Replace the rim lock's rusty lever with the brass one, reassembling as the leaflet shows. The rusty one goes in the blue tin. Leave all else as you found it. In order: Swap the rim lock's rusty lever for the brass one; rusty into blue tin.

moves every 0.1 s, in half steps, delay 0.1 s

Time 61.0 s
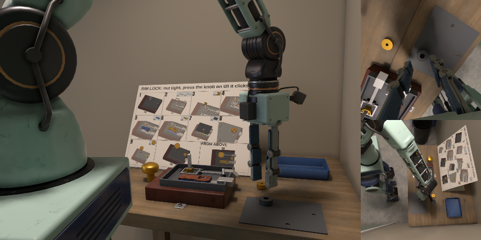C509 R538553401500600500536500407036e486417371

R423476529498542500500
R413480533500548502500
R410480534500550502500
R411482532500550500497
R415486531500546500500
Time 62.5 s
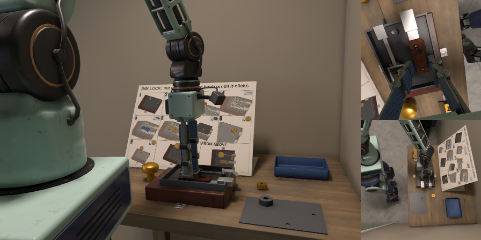C509 R500554415500600500465500406033e464413378

R500504500
R500508500
R500510500
R500510500
R500510500502502500500
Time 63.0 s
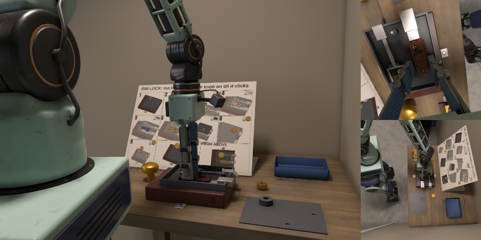C509 R500556415500600500465500406033e465414380

hold
R502502500500500500500
hold
hold
hold
R500500500500500500484
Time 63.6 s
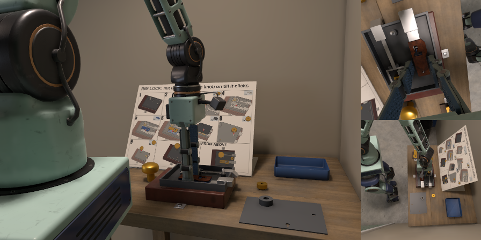C509 R500557415500600500465500406033e465414380

hold
hold
hold
hold
hold
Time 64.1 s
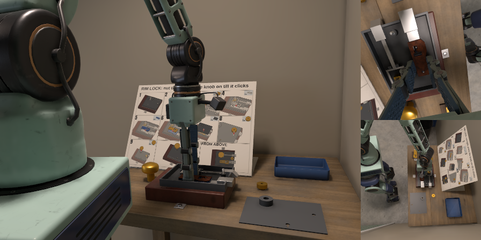C509 R500557415500600500465500406025e465414380

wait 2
R500498500
R500494500
R500488500e503494487
R500486500e501492485
R500486500
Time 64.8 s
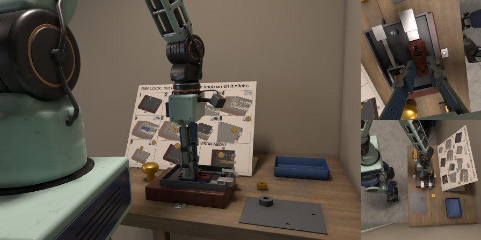C509 R500555415500600500465500406025e465413378

R500490500
R500494500
hold
hold
hold
R500494500
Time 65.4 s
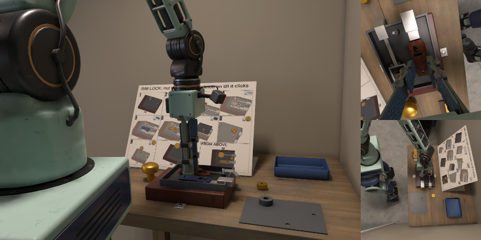C509 R500553415500600500465500406025e465412377

R502488500
R512482505500498500500
R526480512500494500500
R548486519500490500500
R566494525500488500500
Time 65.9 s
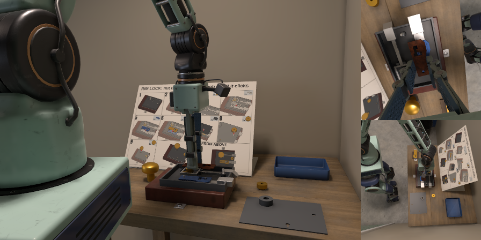C509 R506549418500600500469500405025e466412376

R580500532500486500500
R587506537500484500500
R589508538500482500500
R589508536502482500500
R591508536501482498500
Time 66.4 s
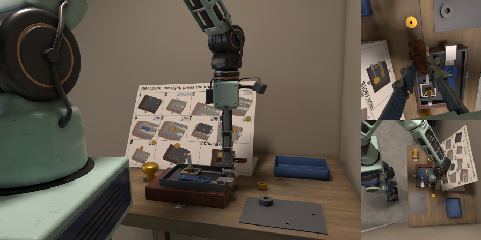C509 R529550427499600500484499401025e480422385

R591508536501482498500
R589508538501482498500
R589508538501484498500
R589508538502484500500
R589508536502482500500
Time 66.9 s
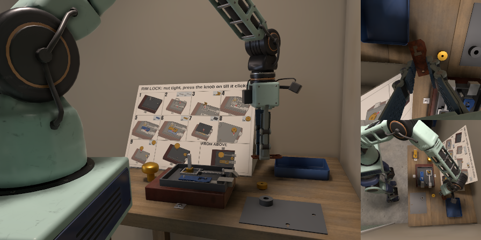C509 R554552437499600499501499400025e495437391

R591510536501482498500
R587510535501484498500
R573514530501486498500
R555516524501490498500
R535514516501494498500
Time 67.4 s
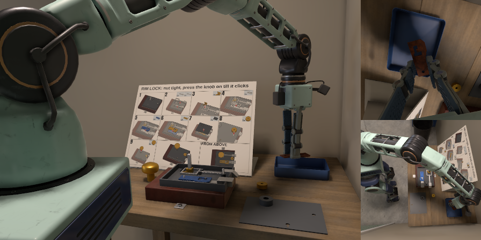C509 R575556445499600499515499401025e509459395

R518512508
R507506502502498500500
hold
hold
hold
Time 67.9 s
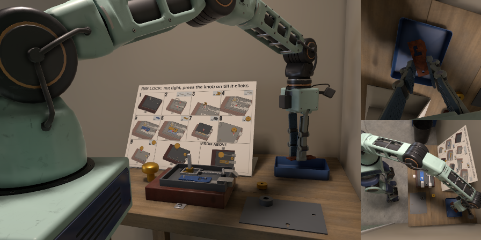C509 R577557446500600500517500401025e511463395

R499506502
R499514504
R501524504
R501532504
R500536502
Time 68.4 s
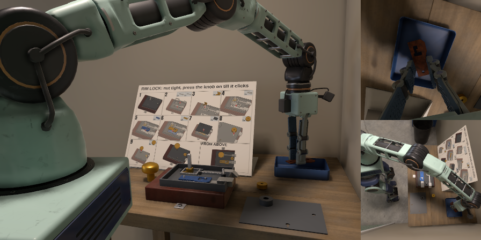C509 R577562447500600500517500401025e511466396

R500532502
R500520500
R500508500
R500502500
hold
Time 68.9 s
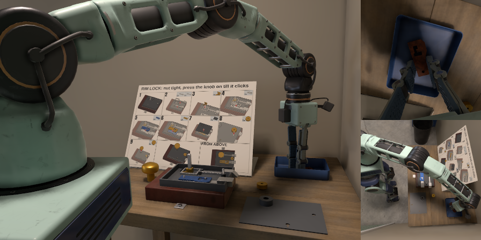C509 R577567447500600500517500401025e512469396

hold
hold
R500500500500500500510
R500500500500500500508
hold
hold
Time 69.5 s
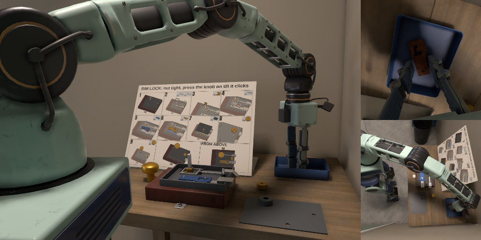C509 R577567447500600500517500401033e512469396

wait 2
R500492500
R500482500
R500468500
R500458500
R500450500
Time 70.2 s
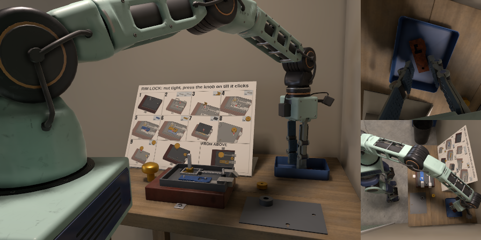C509 R577561447500600500517500401033e511465396

R500444500
R493446498498502500500
R487452497
R470462495500504500500
R449470492500506500500
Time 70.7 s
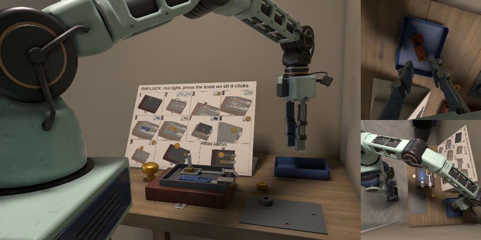C509 R574547447500600500515500401033e507455394

R425482487500508500500
R408490485498510500500
R401494483498510500500
R399496481498510500500
R399496481500512502500
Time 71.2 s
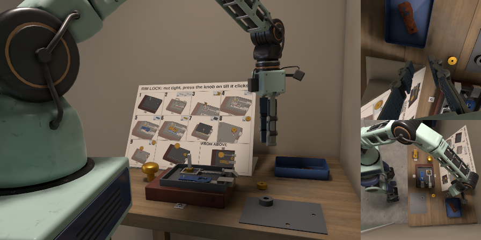C509 R550545443501600500506500400033e491434392

R399496481499512502500
R399494481498510500500
R397496484498510500500
R399496481499512502500
R401496481499512502500
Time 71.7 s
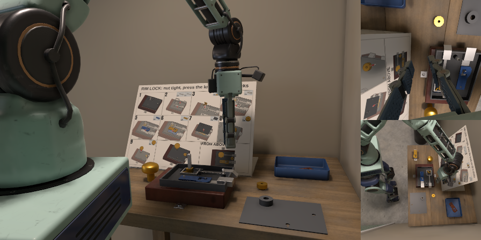C509 R522543438500600500495500400033e474420386

R403494482498512500500
R401496483498512500500
R399496483500510502500
R401496483500510502500
R399496481498512500500
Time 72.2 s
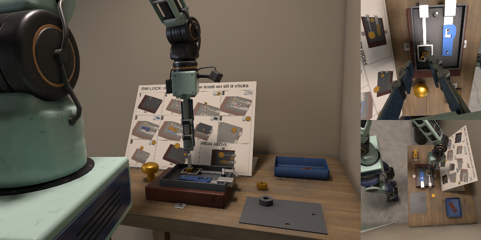C509 R494542433501600500484500401033e460412379

R399496481498512500500
R399496483499510502500
R399496483499510502500
R399496483500512502500
R401496483500512502500
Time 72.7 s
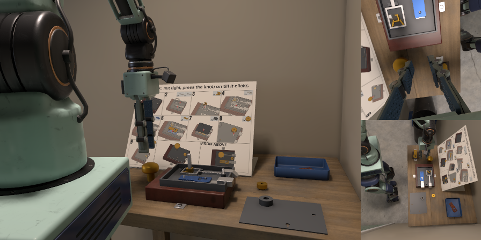C509 R466541428500600500473500404033e449407371

R405498482498510500500
R412502484498510500500
R429518486500508502500
R449532492500506502500
R472548494
